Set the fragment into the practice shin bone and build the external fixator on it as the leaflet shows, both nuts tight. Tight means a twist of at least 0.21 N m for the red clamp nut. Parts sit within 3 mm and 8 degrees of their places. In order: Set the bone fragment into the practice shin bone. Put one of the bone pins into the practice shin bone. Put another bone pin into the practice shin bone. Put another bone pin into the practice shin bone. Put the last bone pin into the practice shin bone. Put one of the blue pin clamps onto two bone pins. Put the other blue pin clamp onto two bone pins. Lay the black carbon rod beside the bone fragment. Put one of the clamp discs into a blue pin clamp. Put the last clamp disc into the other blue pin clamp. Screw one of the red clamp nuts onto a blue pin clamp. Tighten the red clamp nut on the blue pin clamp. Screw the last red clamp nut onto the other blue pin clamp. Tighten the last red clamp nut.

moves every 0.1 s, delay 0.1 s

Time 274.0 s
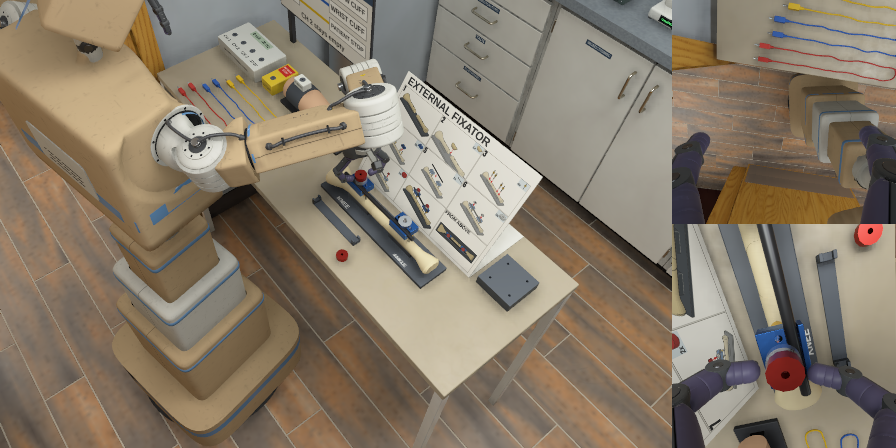C555 R516774477500600500411500454036t500473630i500526630e517677430 L385722561500600500576500435126t500575646i500426647e331643564

R499499498500441500500
R499499498500441500500e501503499
R499498499500441500500
R499499499500442500500
R499499499500442500500e500501501
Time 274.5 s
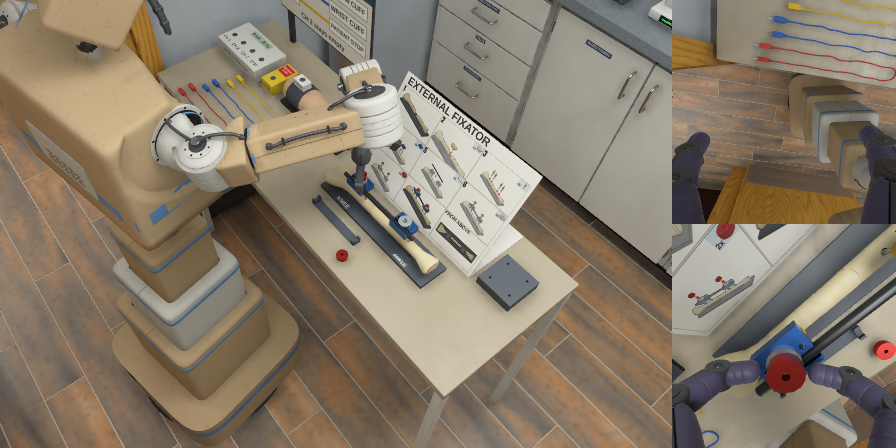C555 R516774477500600500500500400036t500473630i500526630e517677430 L385722561500600500576500435126t500575646i500426647e331643564

R499498499500442500500
R499498499500441500500e500502501
R499498499500446500500
R500499499500466500500
R500499500501488500500
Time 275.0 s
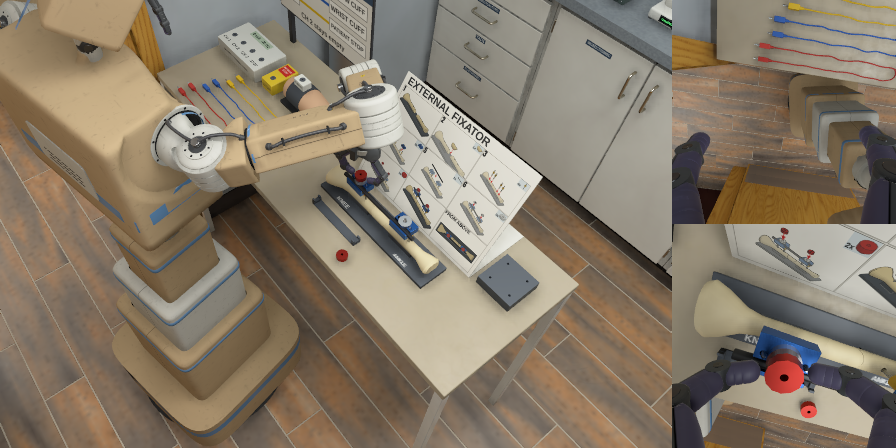C555 R516774477500600500587500450036t500473630i500526630e517677430 L385722561500600500576500435126t500575646i500426647e331643564

R499499499
hold
hold
R499499498500499500500
R499499497499498500500t500506500i500495500
hold
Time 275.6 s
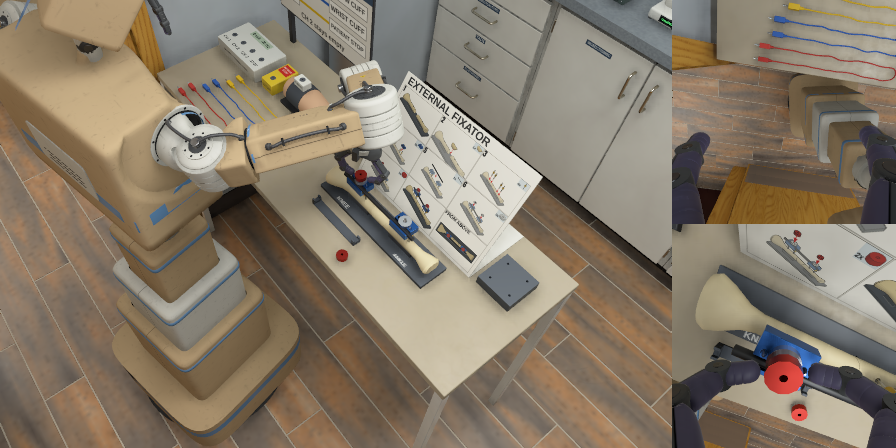C555 R516774476500600501588500452036t500473630i500526630e517677429 L385722561500600500576500435126t500575646i500426647e331643564

R499498499500499500500
Rt500498500i500495500
Ri500498500
Rt500503498i500493497
Rt500510495i500485492
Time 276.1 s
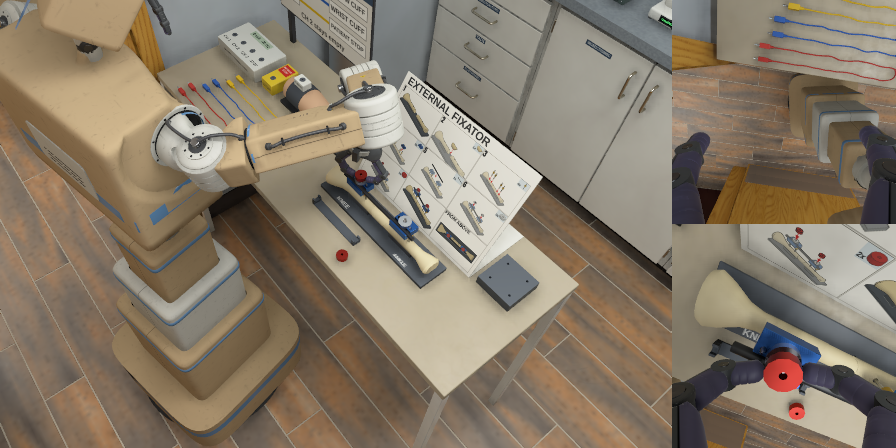C555 R516774476500600500589500454028t500476630i500521630e517677429 L385722561500600500576500435126t500575646i500426647e331643564

Rt500514493i500479488
R499498499500504500500i500481489
R499498500500523500500t500515493i500479489
R499498500500543500500
R499498500500553500500
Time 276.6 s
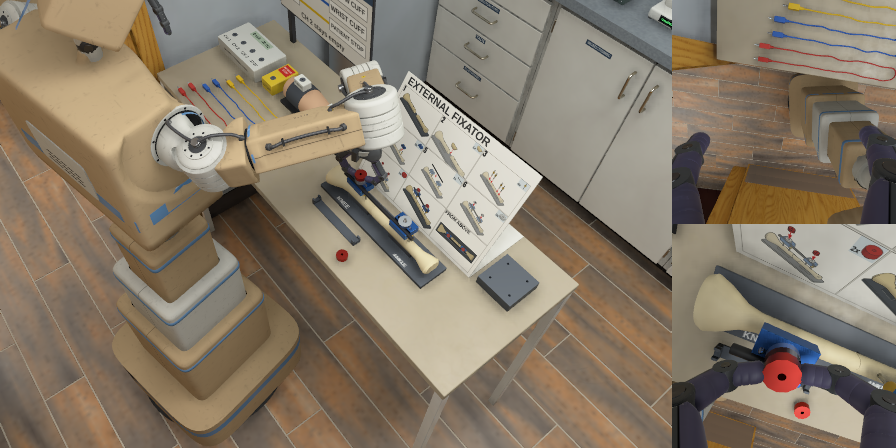C555 R516774476500600500582500442022t500479629i500518629e517677429 L385722561500600500576500435126t500575646i500426647e331643564

R500499500500554500500
R500499500500555500500
R499498500500555500500
R499498500500555499500
R499499500500556500500
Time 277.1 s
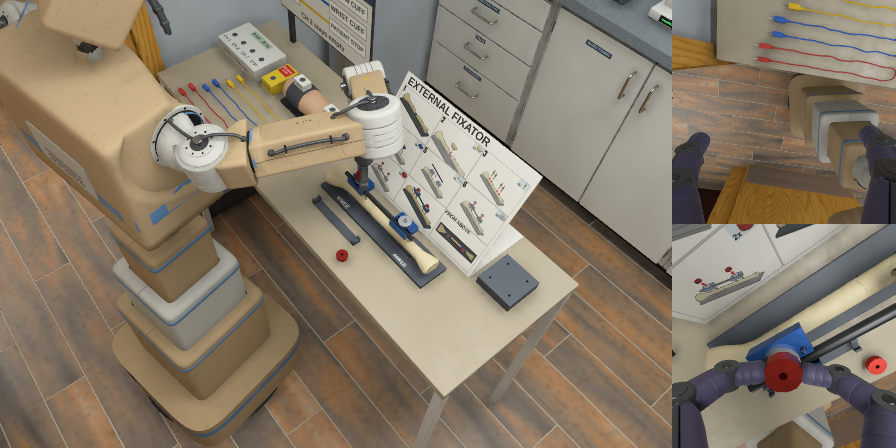C555 R517774476500600500485500401022t500480629i500519630e518682428 L385722561500600500576500435126t500575646i500426647e331643564

R499499500500555500500e499499504
R499498500500556500500
R499498500499555500500
R499499499500556500500e500502502
R499499499500555500500e499496504
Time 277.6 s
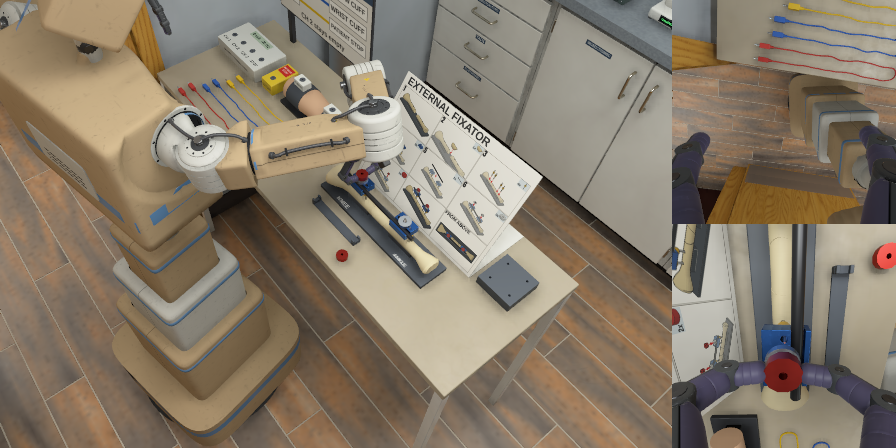C555 R517774477500600500408500462022t500480629i500519630e518683428 L385722561500600500576500435126t500575646i500426647e331643564

R499498499500555500500
R499498500500555500500e500502502
R499499500500554500500e499498504
R499499500500555500500
R499498499500555500500
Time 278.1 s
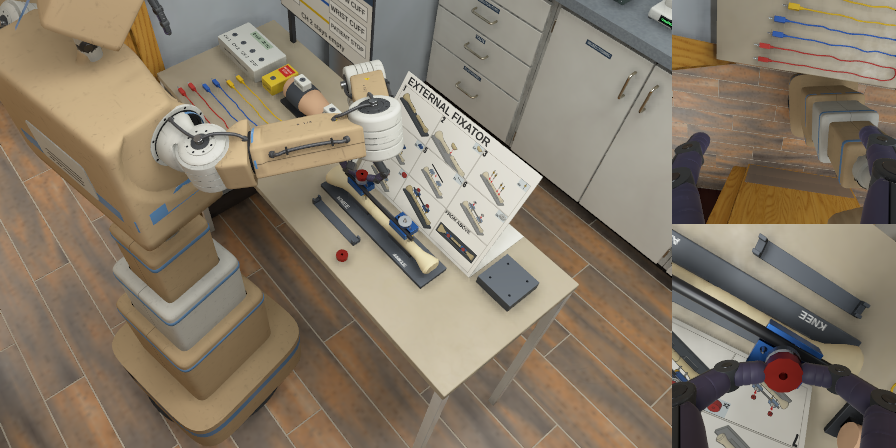C555 R517774477500600500414500550022t500480629i500519630e518682428 L385722561500600500576500435126t500575646i500426647e331643564

R499498499500555500500e500498501
R499499499500554500500
R499498500500543500500
R499498499500532500500
R499499499500526500500e500500501
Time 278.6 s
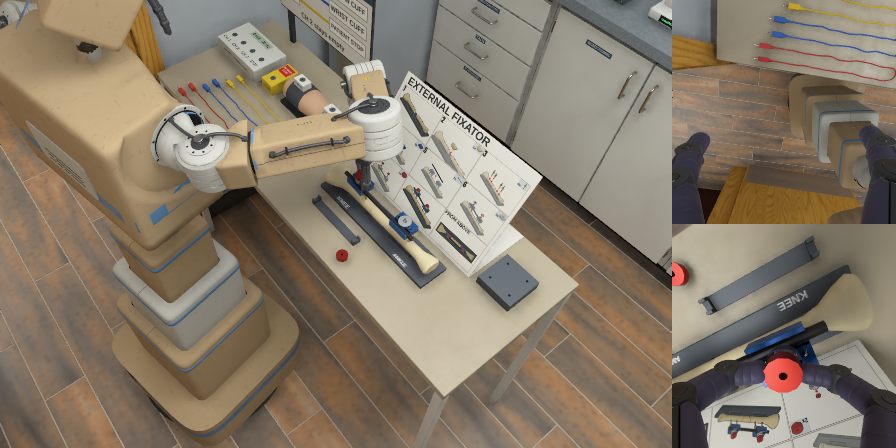C555 R517774477500600500496500600022t500480629i500519630e518684428 L385722561500600500576500435126t500575646i500426647e331643564

R499499499500525500500e500496501
R499498499500525500500e499495503
R499498500500525500500
R499499499500525500500
R499499499500524500500
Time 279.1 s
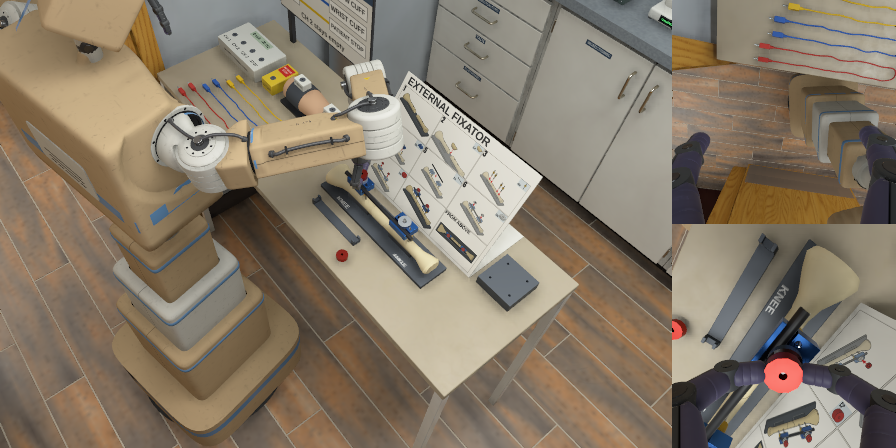C555 R517774477500600500537500593022t500480629i500519630e518682429 L385722561500600500576500435126t500575646i500426647e331643564

R499498499500516500500
hold
hold
R499499499500496499500t500512494i500480490
R499499499500492499500t500509496i500485493
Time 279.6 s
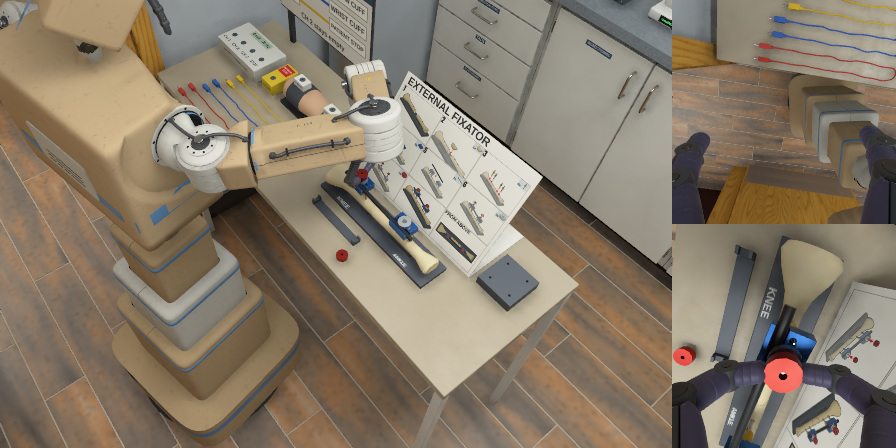C555 R517774477499600500557500582022t500480629i500519630e518683428 L385722561500600500576500435126t500575646i500426647e330643564

R499499499500490500500t500507497i500487495
R499499499500491500500t500506497i500490495
R499499499500495500500t500505498i500491496
Rt500505498i500492497
Rt500504498i500493497
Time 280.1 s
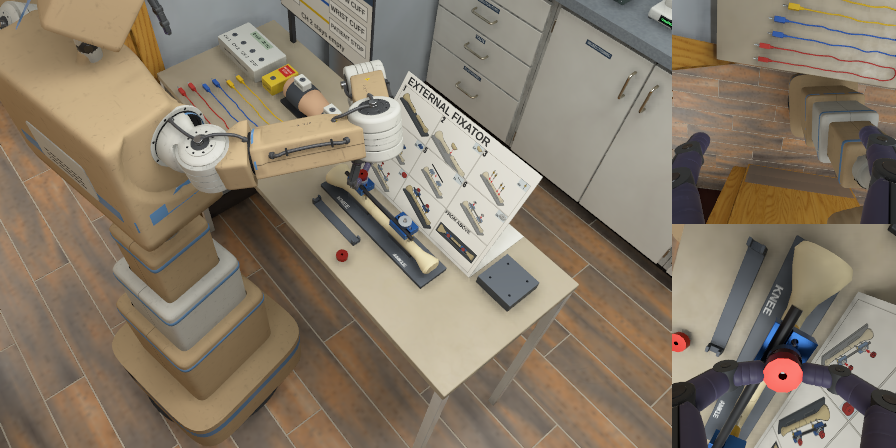C555 R517774477500600500544500590023t500479630i500519630e518683428 L385722561500600500576500435126t500575646i500426647e331643564

Ri500494497
Ri500494498
Rt500503499i500495498
Rt500501500i500498500
Rt500499500i500501500
Rt500497500i500503500
Rt500495501i500504500
Rt500496500
Rt500498500i500503500
Ri500502500
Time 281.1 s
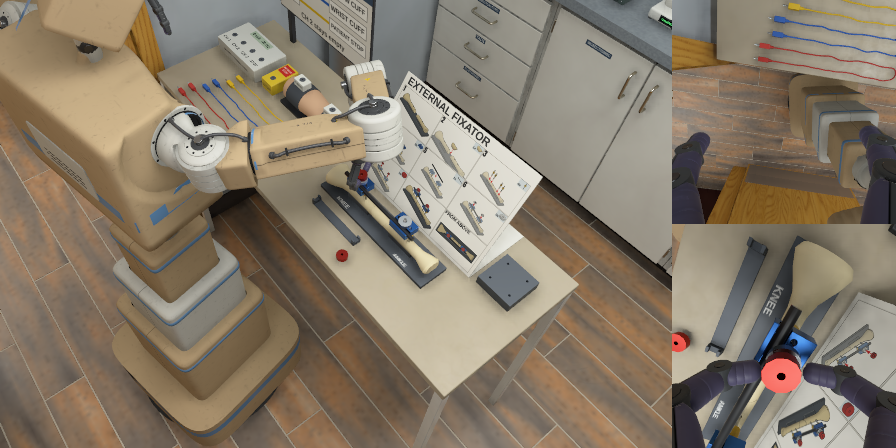C555 R517775477500600500544500590033t500474630i500523631e518683428 L385722561500600500576500435126t500575646i500426647e331643564

Rt500501500
Ri500501500
R499497499
R499492499
R499486498500498500500e499491500
R497483492500489500500e499485494
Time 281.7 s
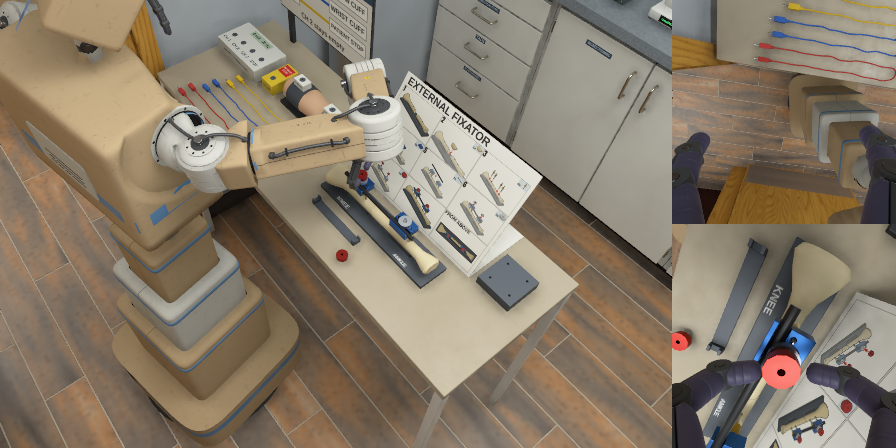C555 R517773477500600500544500590034t500474630i500525631e518683428 L385722561500600500576500435126t500575646i500426647e331643564

R494484484500480500500e499482487
R490489472500472500500e500487476
R487494463500467500500t500497500i500503500e500495469
R486501459500463500500e500503465
R486507457499459501500t500498500e499506465
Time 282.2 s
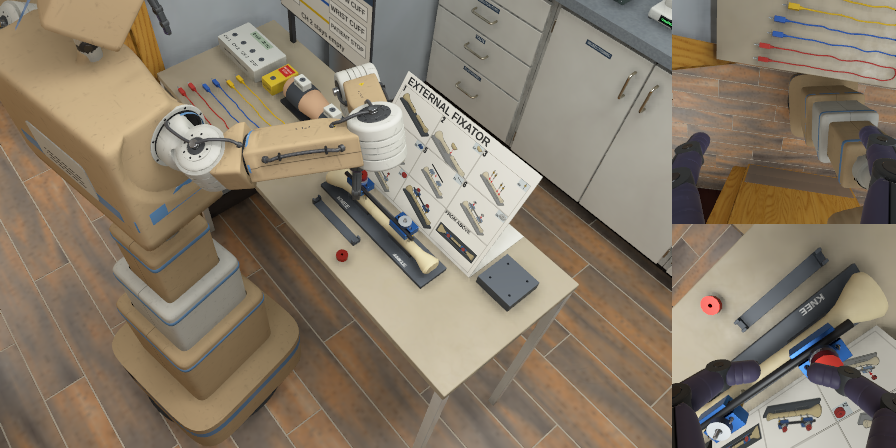C555 R513767464501600501499499600037t500473630i500526631e518676417 L385722561500600500576500435126t500575646i500426647e330643564

R487515462499458501500
R488523466499457500500
R489531469500457500500
R490533474500459500500e498524482
R492530478500461500500e498524485
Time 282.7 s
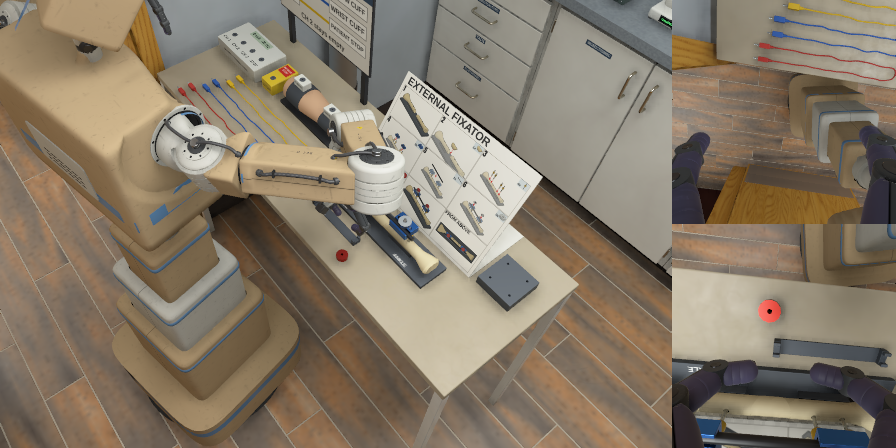C555 R507782444499600500424499565040t500472630i500528631e517686398 L385722561500600500576500435126t500575646i500426647e331643564

R493526481500463499500e497519488 Le501501501
R495518486500468499500e497513491
R496511492500475500500e498510494
R498504496500486500500
hold
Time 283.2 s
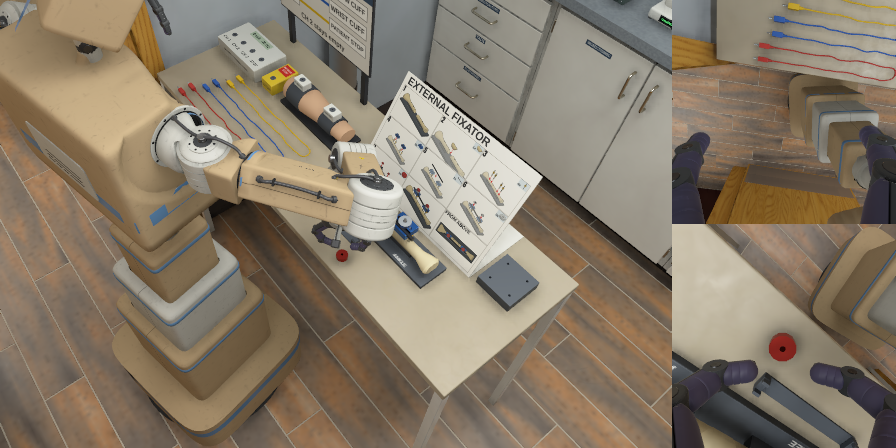C555 R505791437499600500402500520040t500472630i500528631e516693394 L385722561500600500576500435126t500575646i500426647e331643564

hold
R498499500
hold
R499502500
R500506500
R500511500
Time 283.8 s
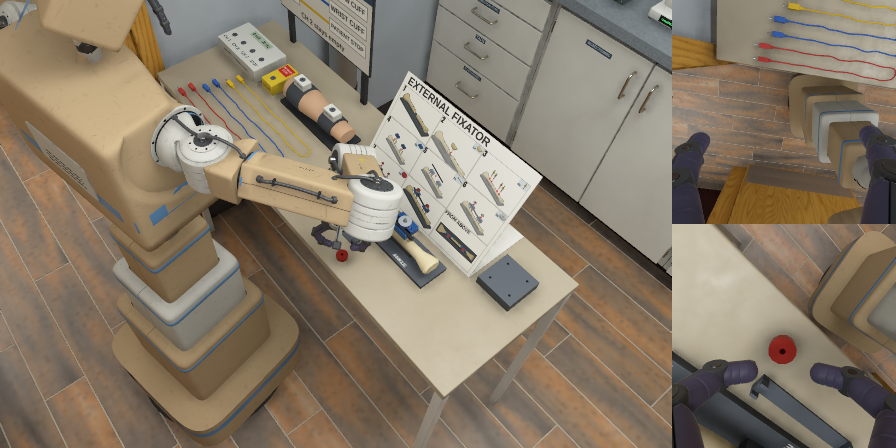C555 R505792437500600500402500519040t500472630i500528631e515693394 L385722561500600500576500435126t500575646i500426647e331643564

R500516500
R499518500
R499518500
R499513500
R499508499t500507500i500495500
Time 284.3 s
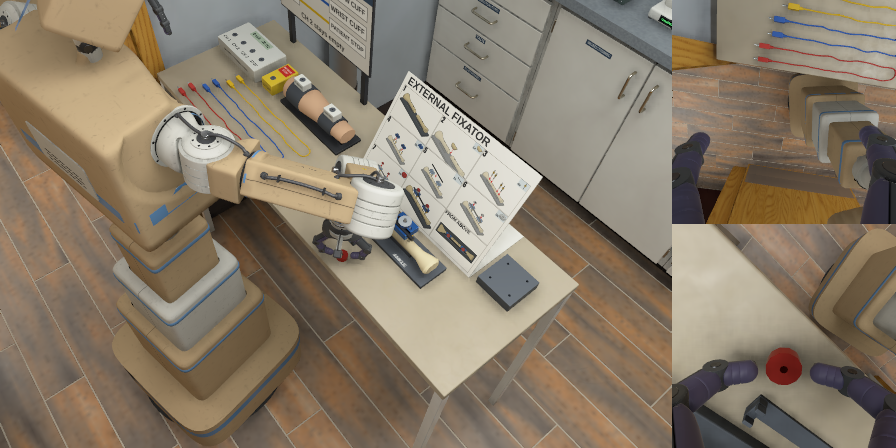C555 R505802438500600499402500519040t500472630i500528631e516698397 L385722561500600500576500435126t500575646i500426647e331643564

hold
Ri500495500
Ri500495500
Ri500495500
R499499500t500501500i500495500
Rt500500499i500496498
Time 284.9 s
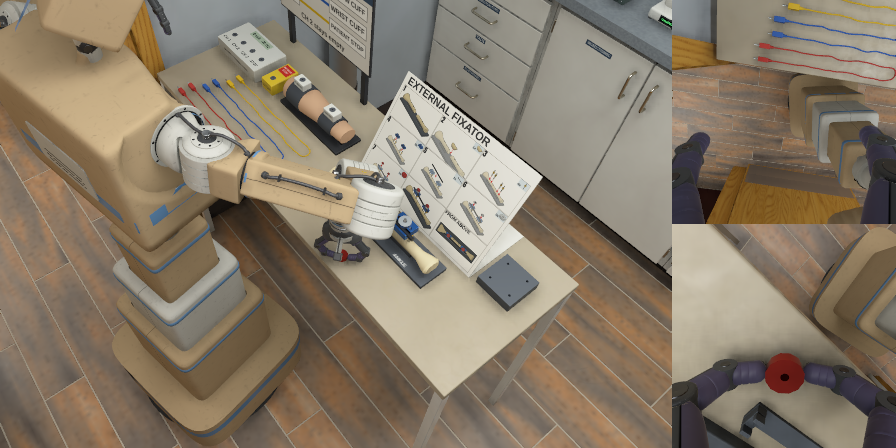C555 R505803437500600500402500519026t500478630i500521631e516698397 L385722561500600500576500435126t500575646i500426647e331643564

Rt500506496i500488493
Rt500512493i500481488
Rt500513493i500480489
Rt500514493i500480490
hold
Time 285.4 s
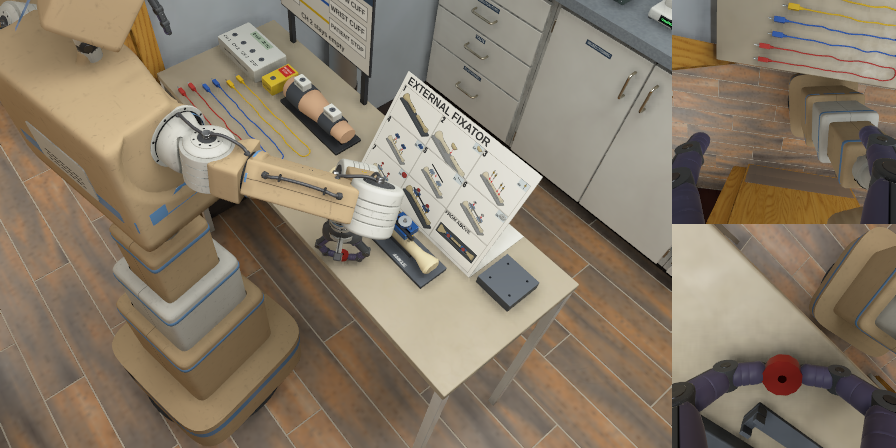C555 R505803438500600500402500519022t500479629i500518629e516698397 L385722561500600500576500435126t500575646i500426647e331643564

hold
hold
R499493500
R499489500
R500489500
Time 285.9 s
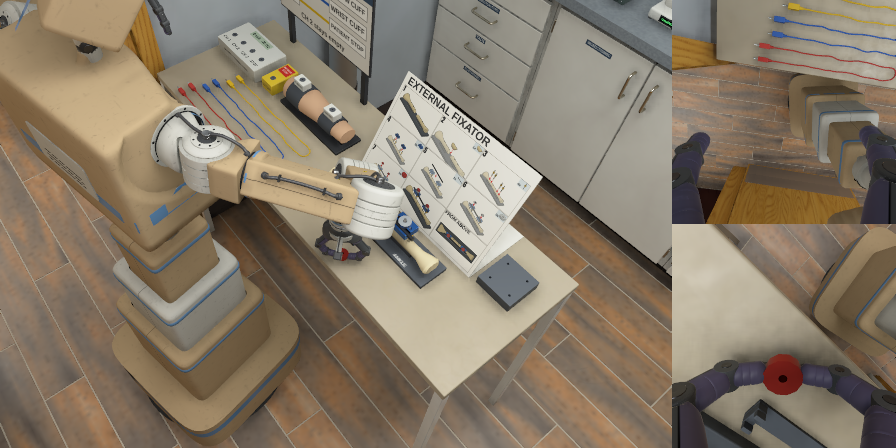C555 R505801438500600500402500519022t500479629i500519629e516697397 L385722561500600500576500435126t500575646i500426647e331643564

R502490500
R504489501
R504489501
R505487501
R505485500
